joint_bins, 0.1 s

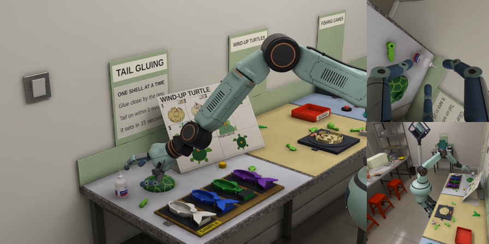R joints -28 50 85 53 -23 -24, 687 302 112, 80 11 -59, 60 -22 77, 70, tips 0 -43 147, 37 21 146, -37 22 147. Torso joints 285. Base. Camera -163 1538 823, 45 -82 -34, -88 -47 -3

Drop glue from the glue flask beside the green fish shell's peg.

125 132 125 135 117 134 126 128 128 128 128 128 128 128 128 128 128 128 128 128
